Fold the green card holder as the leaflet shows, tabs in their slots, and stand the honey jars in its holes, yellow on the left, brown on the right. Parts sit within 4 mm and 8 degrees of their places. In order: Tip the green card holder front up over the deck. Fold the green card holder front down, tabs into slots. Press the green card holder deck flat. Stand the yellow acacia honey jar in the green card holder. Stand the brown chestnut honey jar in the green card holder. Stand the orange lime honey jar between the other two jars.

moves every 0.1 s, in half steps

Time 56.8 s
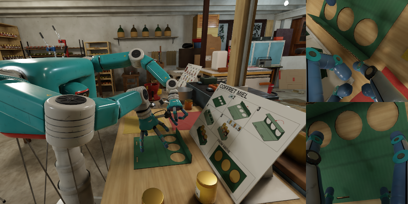C518 R499588400532594511421533448126t500427623i573500623m500573623r427500623e454533328 L527589435504578438401512509005t500500623i519500591m500481591r481500591e475507502

R503492516514558486500 L492500506494466525500e497476474
R501492517514556486500 L497498505497476518500e498486481
R500494513511544488500 L497498503498488510500
R500494510507530492500
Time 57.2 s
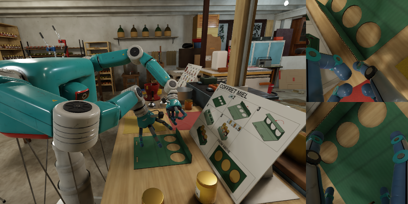C518 R500587403544590505411544486126t500427623i573500623m500573623r427500623e454537332 L526589436505577436400498490005t500500623i519500591m500481591r481500591e474503498

R501496504505518496500
R498498501
hold
hold
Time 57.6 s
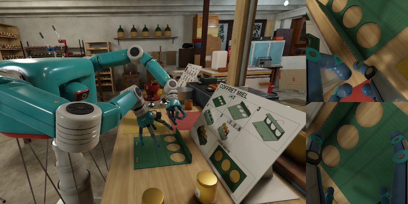C518 R500587404546589503411546494126t500427623i573500623m500573623r427500623e455538333 L526589436505577436400498490005t500500623i519500591m500481591r481500591e474503499

hold
hold
L496498501
L493496501
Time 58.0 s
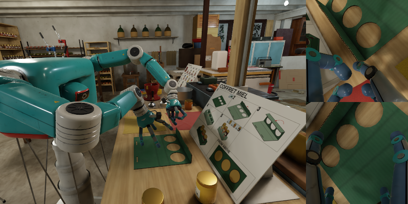C518 R500587404546589503411546494126t500427623i573500623m500573623r427500623e455538333 L526589436505577436400498490005t500500623i519500591m500481591r481500591e474503499

hold
hold
hold
Lt500502499m500506502
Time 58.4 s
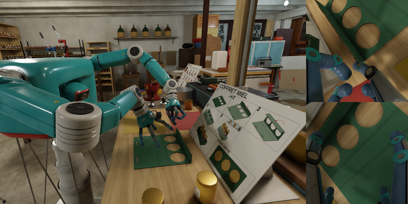C518 R501587404546589503411546494126t500427623i573500623m500573623r427500623e455538333 L526589436505577436400498490005t500500623i519500591m500481591r481500591e474502499

Lt500512503
Lt500512503m500506502
Lt500512503m500506502
Lt500512502m500506501
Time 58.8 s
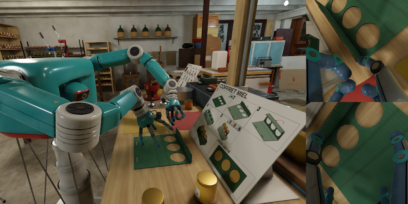C518 R501587404546589503411546494126t500427623i573500623m500573623r427500623e455538333 L526589436505577436400498490011t500512626i519500591m500488594r481500591e474502499

Lt500512501m500506501
Lt500511501m500506501
Lt500506500m500505502
Lt500501499m500503502
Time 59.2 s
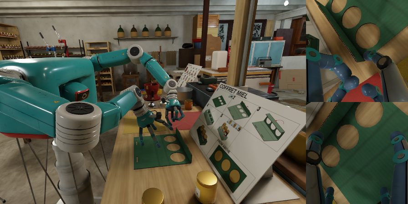C518 R500587404546589503411546494126t500427623i573500623m500573623r427500623e455538333 L526589436505577436400498490016t500524627i519500591m500494596r481500591e474503499

Lm500501503
Lt500498498m500500504
Lt500497498m500499504
Rt500501500m500499500 Lt500497498m500499504
Rt500510504i492500503m500492503r508500503 Lt500496497m500499504
Rt500538509i476500508m500479507r524500508 Lt500496497m500499504
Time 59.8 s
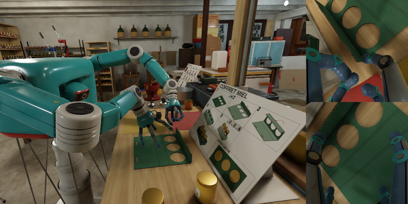C518 R500587404546589503411546494124t500432625i570500625m500570625r430500624e455538333 L526589436505577436400498490012t500519623i519500591m500493603r481500591e474503499

Rt500564504i457500508m500460508r542500508 Lt500496497m500499504
Rt500581486i456500505m500453505r543500506 Lt500496497m500498504
Rt500563479r537500501 Lm500498504
Lm500498504
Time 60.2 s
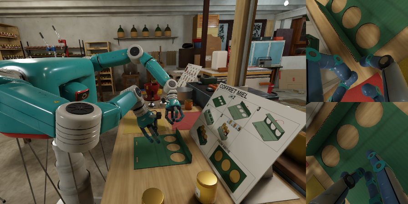C518 R500587404546589503411546494000t500515617i527500632m500526632r474500632e455538333 L526589436505577436400498490009t500514620i519500591m500492607r481500591e474503499

Rm500494499r509500499 Lm500498504
Rt500502498i492500497m500496497r505500497 Lm500498504
Rt500495503i490500487m500492488r506500488 Lm500498504
Rt500489506i493500472m500491472r507500472 Lm500498504
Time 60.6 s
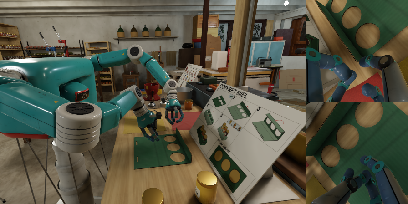C518 R500587404546589503411546494000t500518614i514500625m500521627r486500625e455538333 L526589436505577436400498490011t500514620i519500591m500489612r481500591e474503499

Rt500481510i502500465m500497464r498500464 Lm500497504
Rt500484509i507500472m500496470r493500474 Lm500497504
Rm500494477r493500486 Lm500497504
Rt500495501m500502494r496500497 Lm500496504
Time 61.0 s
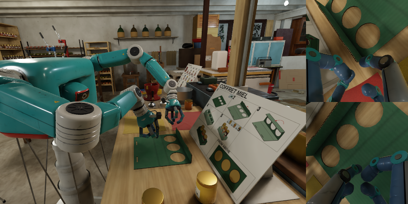C518 R500587404546589503411546494002t500502623i518500592m500517594r483500594e455538333 L526589436505577436400498490015t500514620i519500591m500485617r481500591e474503499

Ri502500498m500502497r497500497 Lm500496504
R498500501m500502498r498500497 Lm500496503
R502518506500496500500 Lm500496503
R506536513500494500500 Lm500496503
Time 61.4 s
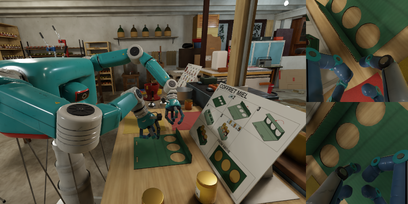C518 R501590405546589504411546492006t500500623i519500591m500519591r481500591e455539333 L526589436505577436400498490019t500514620i519500591m500481621r481500591e474503499

R506540513500494500500
R504534512 L499500498
R502524506499498498500 L499514493500500503500
R500518503 L500528487499500506500
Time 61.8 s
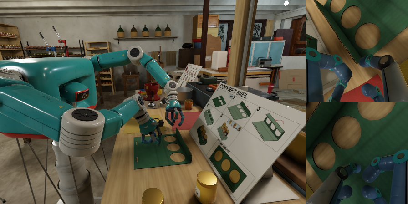C518 R502597407546589505412546490006t500500623i519500591m500519591r480500591e454543336 L526591435504577436401497490022t500514620i519500591m500479623r481500591e474504498

R500520500 L502532486
R497522500 L500528484500498503500
R497518500t500501500 L499522483
R494524499 L500518484
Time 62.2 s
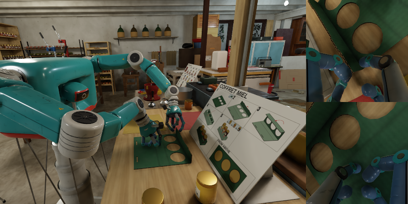C518 R503599407547588505413548490006t500500622i519500591m500519591r480500591e454545336 L526597431503577436401495490022t500514620i519500591m500479623r481500591e475511494

R497526500t500501500 L502510493
hold
R494526499t500501501
Rt500501501
L502498499
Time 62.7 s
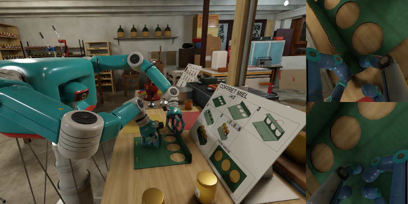C518 R503599407548588505413548490005t500501622i519500591m500519591r480500591e454545336 L526598431503577436401495490022t500514620i519500591m500479623r481500591e475513493

Rt500499501
Rt500499501 Lt500488500m500507501
Lm500513495
Rt500499502 Lt500489499m500513495
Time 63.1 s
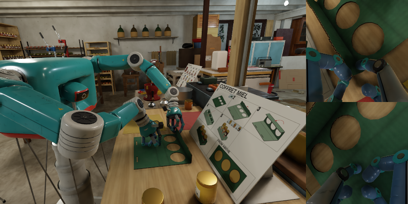C518 R503599407548588505413548490005t500501623i519500591m500519591r480500591e454545336 L526598431503577436401495490005t500504620i519500591m500486622r481500591e475513492

Lt500496499m500514493
Lt500495496m500511494
Rt500498501 Lt500494495m500512493
Lt500493495m500513492
Lt500492494
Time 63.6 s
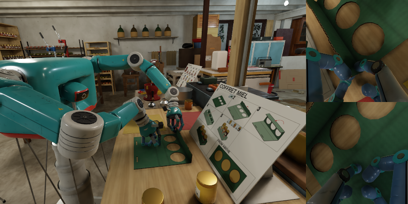C518 R503599407548588505413548490005t500501623i519500591m500519591r480500591e454545336 L526598431503577436401495489000t500503619i519500591m500491619r481500591e475513492

Rt500498501 Lt500492493
Lt500491493
Rt500498502 Lt500490492
hold
Rt500497502
L501496502498500494500
L497492500496500483500
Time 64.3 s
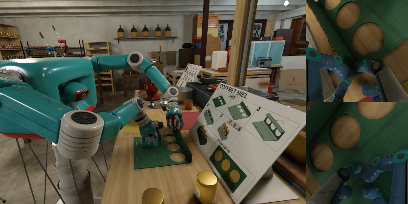C518 R503599407548588505413548490005t500501623i519500591m500519591r480500591e454545336 L526598431506576435401499490000t500502618i519500591m500491619r481500591e475512493

L494488499494502474500
L492484499492502465500
L487480497490502459500
Rt500497502 L486478498490504456500
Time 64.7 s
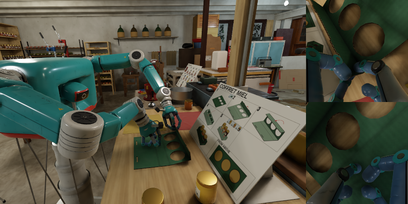C518 R503599407548588505413548490005t500501623i519500591m500519591r480500591e454545336 L524594430525568431404525490000t500502618i519500591m500491619r481500591e475510506

L485478497490506456500
Rt500496502 L483478498492506458500
L480478498492508458500
L479480499493510457500
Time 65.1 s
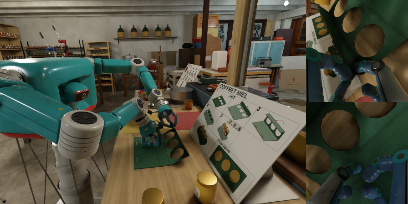C518 R503599407548588505413548490006t500500623i519500591m500519591r480500591e454545336 L521590430541553426416554493000t500502618i519500591m500490619r481500591e472523524

L479480499493510457500
L478482498495510458500
L480486498495510465500
L484492500496508475500
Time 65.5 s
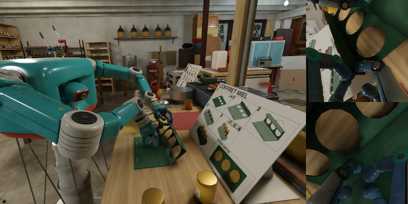C518 R503599407548588505413548490006t500500623i519500591m500519591r480500591e454545336 L517586429549538421434575495000t500502618i519500591m500490619r481500591e466538534

L490496500499506486500
L494498499
L500502500498502504500
L506504501497500515500
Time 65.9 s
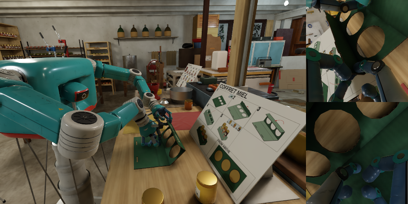C518 R503599407548588505413548490006t500500623i519500591m500519591r480500591e454545336 L516586429548536420436577496000t500502618i519500591m500490619r481500591e464541535

L513508500497498525500
L517512502498498535500
L518514501497500541500
Rt500496503 L518514501497500541500
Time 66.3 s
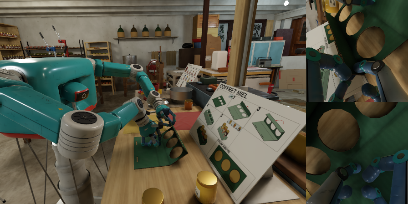C518 R503599407548588505413548490006t500500623i519500591m500519591r480500591e454545336 L520589430538546420418557494000t500502618i519500591m500490619r481500591e468533531

L518514501497498538500
L516514500499498537500
R497518500 L514512502498500530500
R499504498 L511508501498500522500
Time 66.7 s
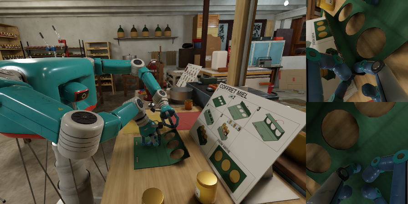C518 R502599407547588505412547490007t500499624i519500591m500519591r480500591e454545336 L523592430527553419407536492000t500502618i519500591m500490619r481500591e472524523

R499490498t500497502 L507504499498500514500
R500480500
R487476500502500499500t500501499
R465486498501500494500t500503498
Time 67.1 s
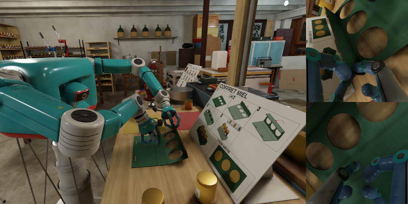C518 R500596407547588505412547490008t500497625i519500591m500519591r480500591e454544335 L523592430525553419405532492000t500502618i519500591m500490619r481500591e473523520

R446496497501500492500
R435498496501500489500
R432498496502500486500 L498498501
R431500497502500486500e487516484
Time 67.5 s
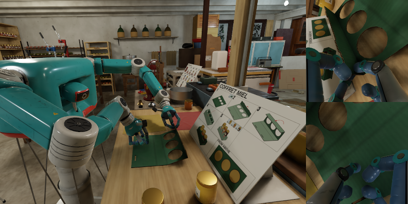C518 R487596406555583506417555490006t500499624i519500591m500519591r480500591e451547331 L523592430525553419405532492000t500502618i519500591m500490619r481500591e473523520

R441500496501500489500
R453498496501500492500
R470502498
R486510501
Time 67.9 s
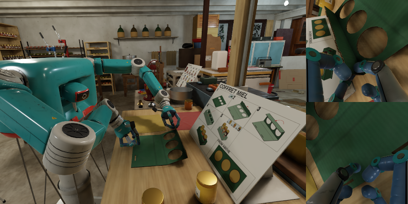C518 R479597405559581507420559491006t500499624i519500591m500519591r480500591e449550329 L523592430525553419406532492000t500502618i519500591m500490619r481500591e473523520

R496518501
R498522501
R500522500
R497522500
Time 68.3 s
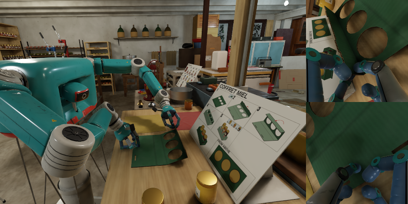C518 R479599405560580507421560491006t500499623i519500591m500519591r480500591e448552330 L523592430525553419406532492000t500501618i519500591m500490619r481500591e473523520

R497526500
Rt500501499 L500500500501500502500
R500526500t500502499
hold
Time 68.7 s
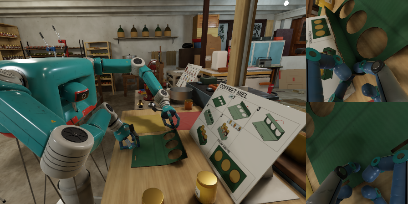C518 R478600405561579507421561491008t500498623i519500591m500519591r480500591e448552329 L523592430525554420405532492000t500501618i519500591m500490619r481500591e473522520

Rt500502500
hold
R500526500t500503500
R500528500t500504499
hold
R502530499m500501500 L498498501499502496500
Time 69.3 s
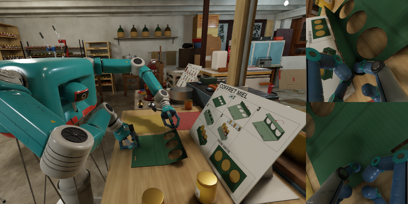C518 R478600405561579507421561491007t500499624i519500591m500519591r480500591e448552329 L523592430525554420405532492000t500501618i519500591m500490619r481500591e473522520

Rt500504498 L493492501499506486500
Rt500504498 L488486502498508476500
R500530500t500505498m500501501 L486482501496512467500
L483482501495512463500
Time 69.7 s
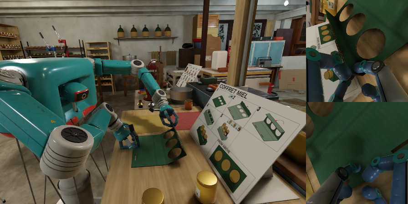C518 R478600405561579507422561491007t500499624i519500591m500519590r480500591e448552329 L521589430529548417412547497000t500501618i519500591m500490620r481500591e471527526

L481484502496510460500
L481484502496508460500
Rt500505497 L480486501496508460500
L480486501497508458500
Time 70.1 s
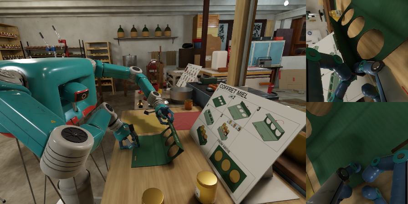C518 R478599405561579507422561491007t500499624i519500591m500519591r480500591e448552329 L517586430536536414430571501000t500501618i519500591m500490620r481500591e465539535

L481488502497508458500
Rt500506497 L478488502496512460500
L477486503495518463500
L476484502497522464500
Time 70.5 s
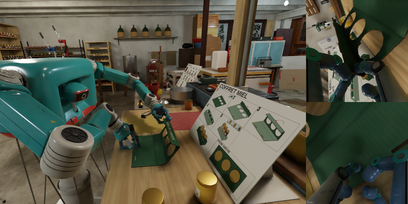C518 R478600405561579507421561491007t500499624i519500591m500519591r480500591e448552329 L512582430536522409454589504000t500501618i519500591m500490620r481500591e459551539

L476486502497524464500
L474486500498524466500e477534506
Rt500507497 L474486500499524467500
L473488501501526466500
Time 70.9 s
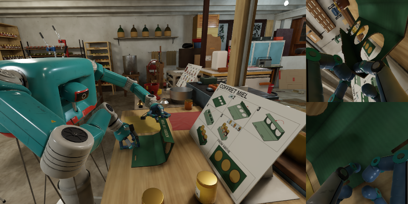C518 R478599405561579507421561491007t500499624i519500591m500519591r480500591e448552329 L506579429524513404479598508000t500501618i519500591m500490620r481500591e454557540

Rt500507496 L472490500504526466500
L470492501505524465500
Rm500500501 L469492499505524465500
L467494501506524467500
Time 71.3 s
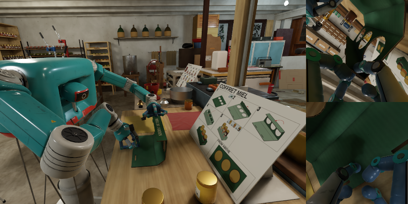C518 R478599405561579507422561491007t500499624i519500591m500519591r480500591e448552329 L500577429510511401507599512000t500501618i519500591m500490620r481500591e453558541

Rt500507496 L467496501508524468500
L469498499509524467500
L467502501510524464500
Rt500508496 L466504499510522464500
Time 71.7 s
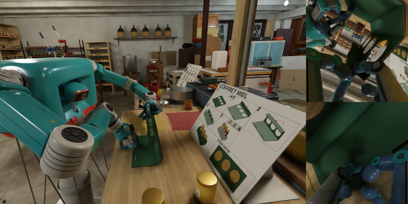C518 R478599405561579507422561491006t500499623i519500591m500519591r480500591e448552330 L492577429496517401534593514000t500501618i519500591m500490620r481500591e454556541

R499530498 L466506499511520466500
L466508499511518466500
L469510499512516467500
L474510500511514473500
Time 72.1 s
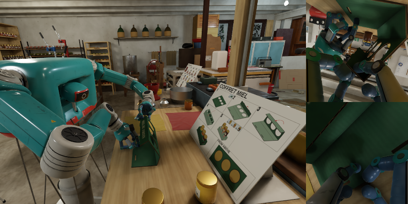C518 R478599405561579507422561491006t500500623i519500591m500519591r480500591e448552330 L484579428489526404559580515000t500501618i519500591m500490620r481500591e456552542

L483508501509510480500
L490506500506506488500
hold
L501500502
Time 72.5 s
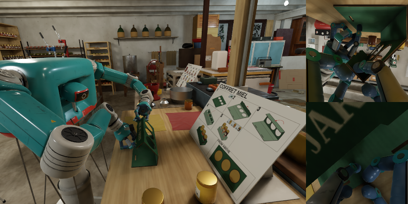C518 R479599405561579507422561491006t500500623i519500591m500519591r480500591e448552330 L481580428487532406567572515000t500501618i519500591m500490620r481500591e457550543

Rt500508495
Rm500501500
hold
L501500502502500493500
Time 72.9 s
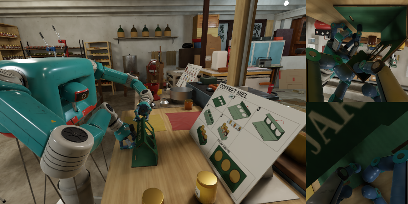C518 R479599406561579507422561491006t500500623i519500591m500519591r480500591e448552330 L481580428487532406567572515000t500501618i519500591m500490620r481500591e457550543

L500502500505502483500
L500506500507502474500
L500508500508502465500
Rt500508496 L500510500510504461500
